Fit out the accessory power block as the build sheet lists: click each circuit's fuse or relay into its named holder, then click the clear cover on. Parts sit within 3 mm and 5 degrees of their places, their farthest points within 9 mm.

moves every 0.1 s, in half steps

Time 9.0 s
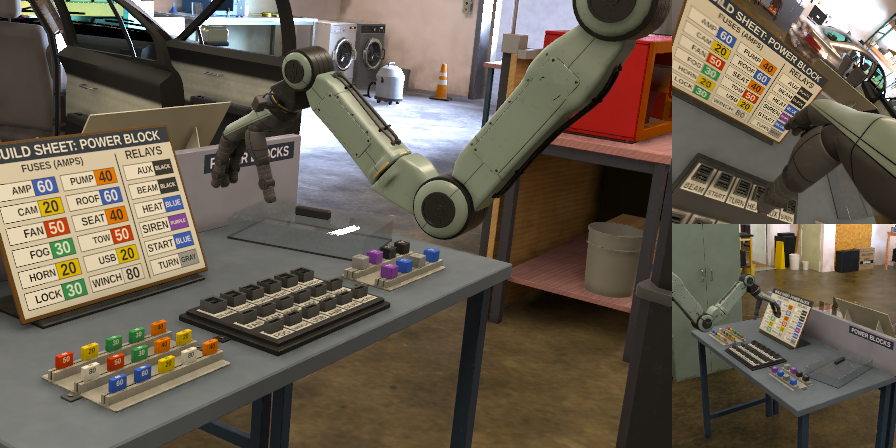C515 R467599678500600500428500569115t519487648i527625649m505626650r484626645e554588623

hold
hold
Ri501500500m501500500r500488501
Ri502500500m502500500r500451492
Ri503500500m502500500r502430465
Rm502500500r503442438
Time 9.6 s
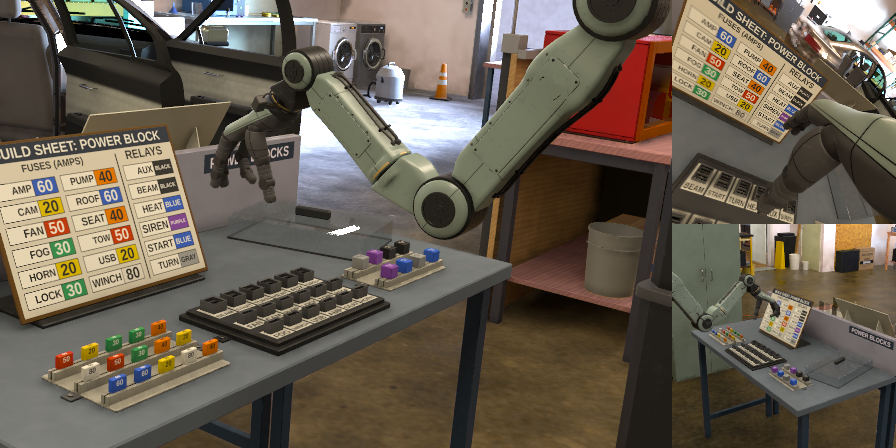C515 R467599678500600500428500569115t519487648i530625649m507626650r484561623e554588623

Rr503474446
Rr501495471
hold
Ri500499500
R495506483t500504501i500494501m500496500
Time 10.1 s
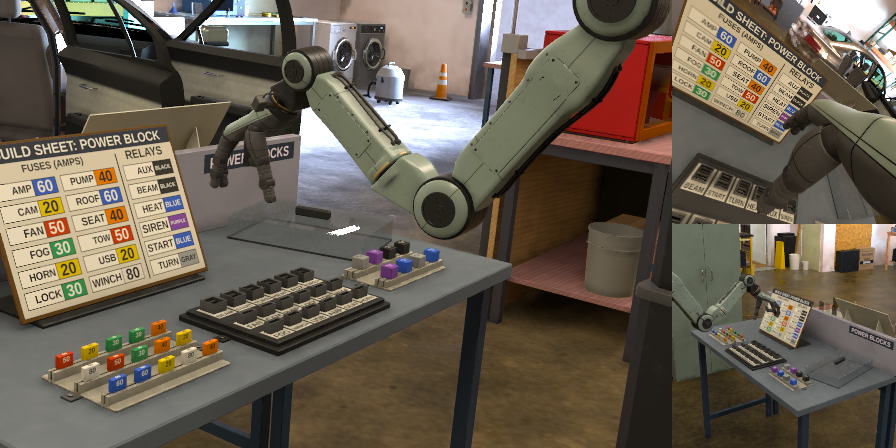C515 R467599678500600500428500569115t519487647i530624649m508626650r487548580e554588623

R489514460500498500500t500507501i500491501m500493500
R481524436500496500500t500510501i500489500m500490500
R476532415500494500500t500510500i500490500m500490500
R473534405500494500500t500510500i500490500m500489500
R474534403500494500500t500510500i500490500m500489500
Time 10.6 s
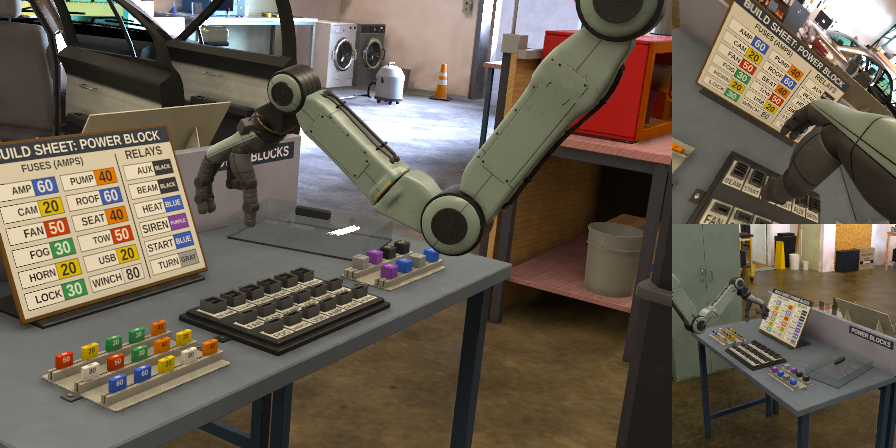C515 R461607657500600500425500566087t520502649i530607650m508610650r487548580e556592614

R473534405500494500500t500510500i500489500m500489500
R473536405500494500500t500511500i500489500m500489500
R471536404500494500500t500511500i500489500m500490500
R474536403498494499500t500510500i500490500m500489500
R473534405497494501500t500510500i500490500m500489500
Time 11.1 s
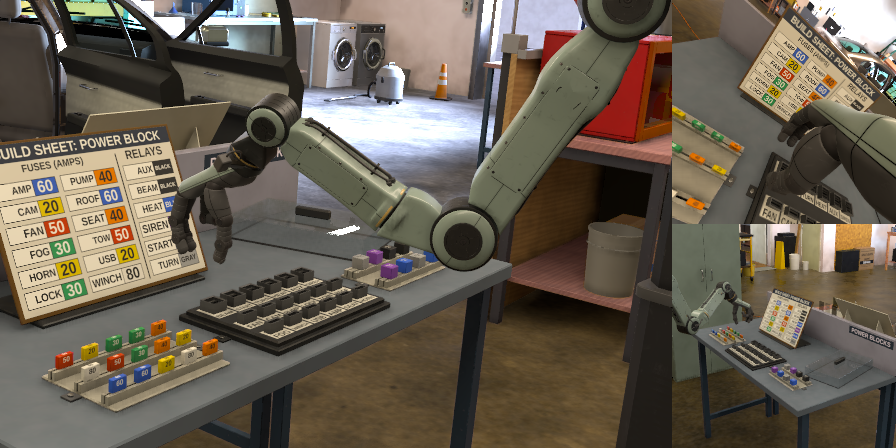C515 R454616633501600501421500562056t520517649i530591650m508594650r487548580e557594603

R472534407499494502500t500509500i500489500m500489500
R478528422t500510500i500494500m500490500
R485522441498496499500t500510500i500494500m500495500
R491512467t500509500m500495500
R496504488t500504500m500496500
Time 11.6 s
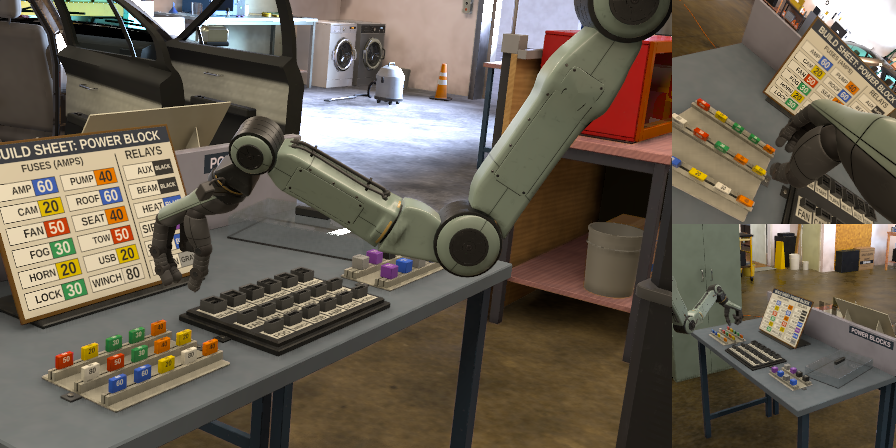C515 R449623614501600500419500559029t520532649i530579650m508581650r487548580e557594596

R498500499499500502500t500502499i500497499m500498499
Rt500507498i500495499m500496499r500501497
Rt500501500i500499500m500499500r500500499
Rt500504500i500498500m500497500r500500499 B502500505
Rt500497501i500503501m500501501r500500501 B507500517
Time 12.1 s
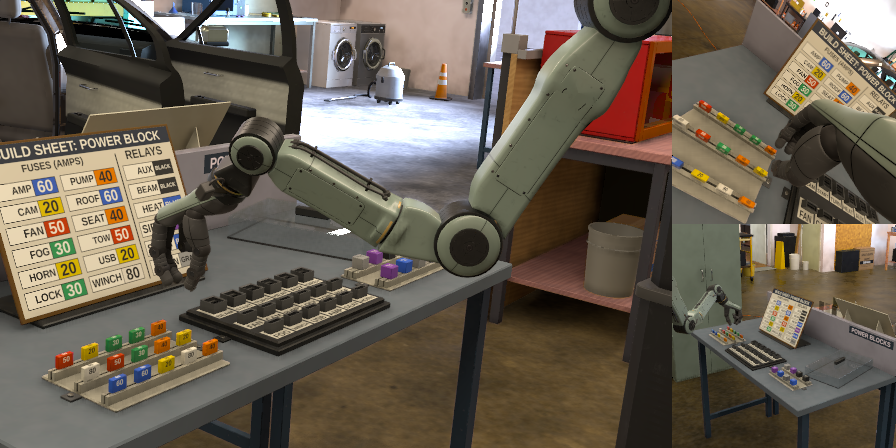C515 R448623612500600500419500558019t520537648i530575650m508576649r487548579e557594596

R500500500r500500501 B513500530
R498500499 B515500536
R496502499 B512500530
B506500516
R504496499
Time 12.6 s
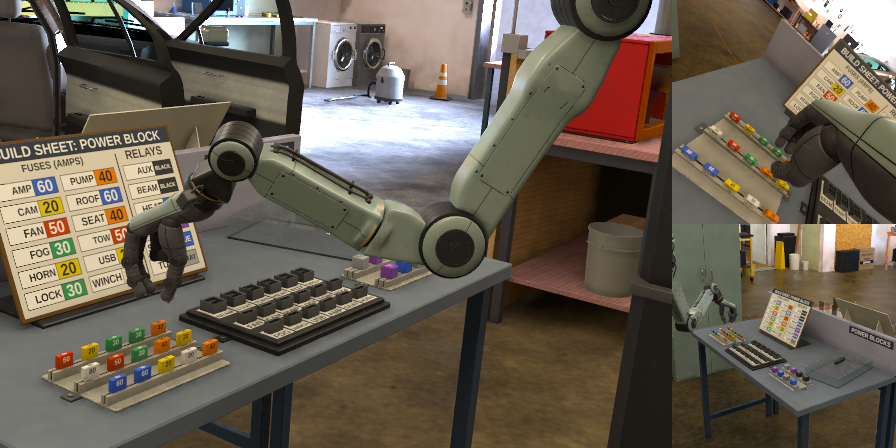C515 R441623599500600500413500550024t520535649i530578650m508577650r487548580e551594594

hold
hold
hold
hold
hold
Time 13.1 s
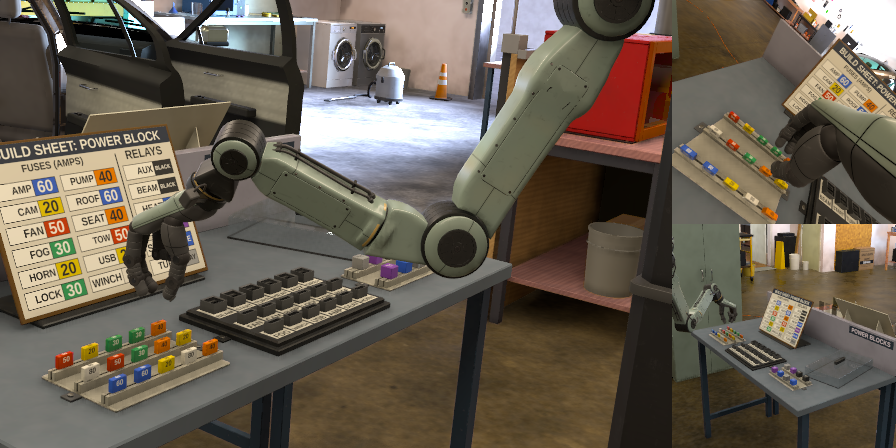C515 R441623600500600500413500550024t520535649i530578650m508577650r487548580e551594594

hold
R492512486500502500500
R480530473500506500500
R469542463500508500500
R464548459500508500500
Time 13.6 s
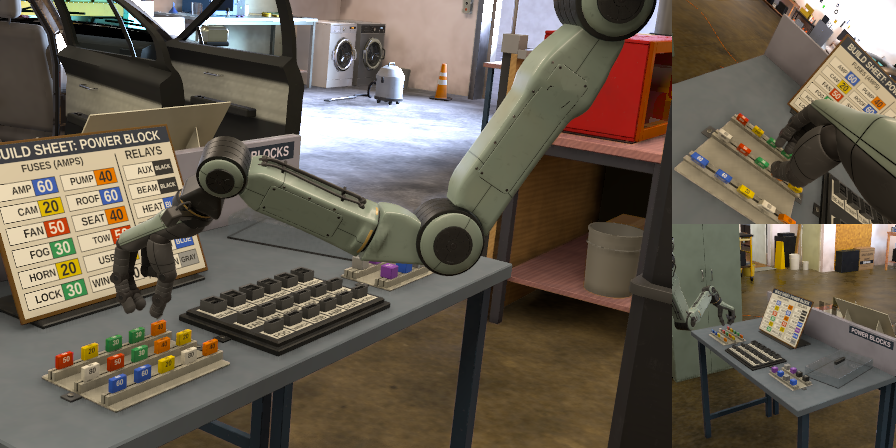C515 R437628595500600500415500553024t520535649i530578650m508577650r487548580e548593592

R465550457500508500500
R469546457500508500500
R474536465501506503500
R479526475499504502500
R490514488
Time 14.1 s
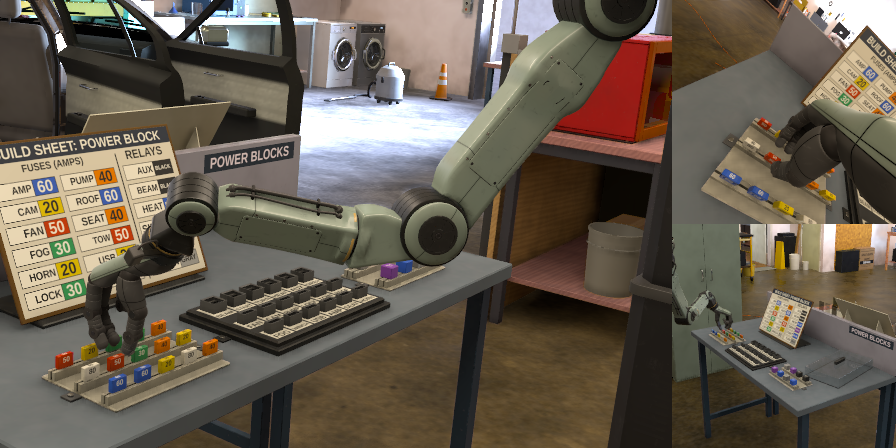C515 R429640584501600500419501559024t520535649i530578650m508578650r487548580e541588587

hold
R502500501
hold
R500502500t500502500i500497500m500498500
R498514499t500505500i500493500m500494500
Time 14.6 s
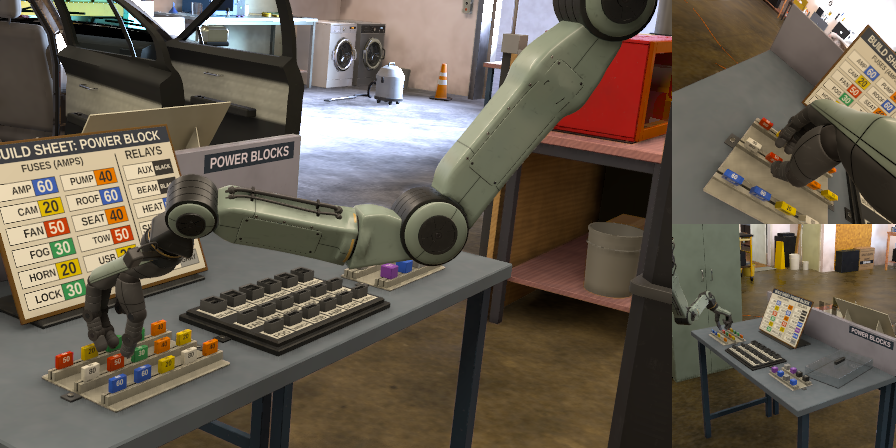C515 R429641584500600500419500559022t520535649i530576651m508576650r487548580e541588586

R498524499500502500500
R500522500t500505500i500493499m500494499
R500514500t500504500i500493499m500494499
Rt499504500i500494500m500495500
Rt499504500i500495500m500496500
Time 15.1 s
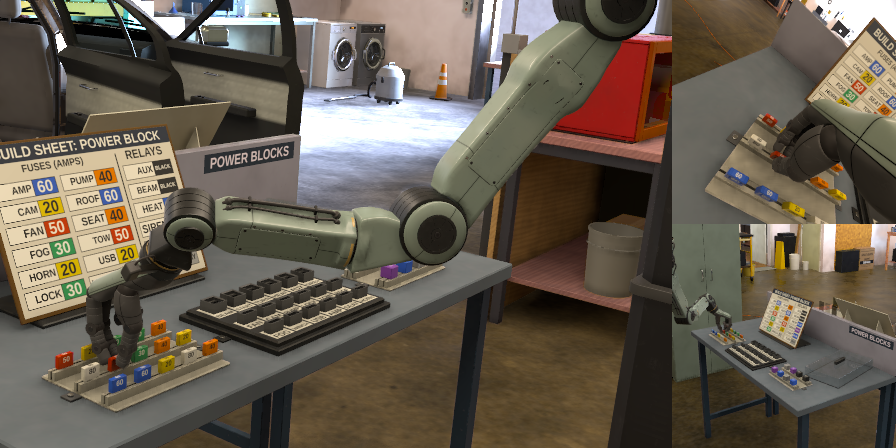C515 R429645584500600500420500560007t520541649i531567650m508568650r487548580e540588586

Rt500505498i500498499m500499499
Rt502517494i498493496m500493496r500500497
Rt503528488i497487494m499488493r500500496
R502496501t504530487i497484493m499486493
R502474501m499486493r500500497
